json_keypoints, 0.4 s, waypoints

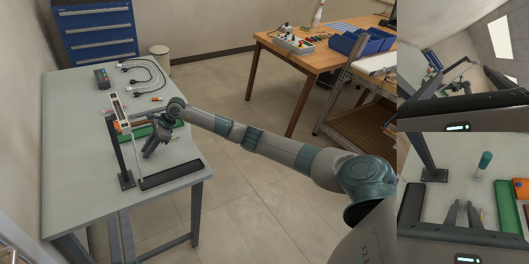R 772 -439 17, 47 31 -83, 55 -83 0, 26. L 672 -71 173, 47 -77 42, -51 15 85, 128. Camera 405 175 772, 16 -72 -67, -97 -24 3
{"right": {"points": [715.1, -476.6, 115.8, 759.0, -420.3, 16.6, 784.4, -458.3, 16.8]}, "left": {"points": [615.7, 22.2, 121.9, 634.3, -59.5, 235.2, 710.1, -81.8, 110.1]}}

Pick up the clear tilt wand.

{"right": {"points": [715.4, -477.1, 113.6, 766.5, -431.0, 14.8, 777.6, -447.7, 14.8]}, "left": {"points": [617.3, 21.9, 122.2, 635.5, -60.9, 234.9, 711.6, -82.2, 109.7]}}
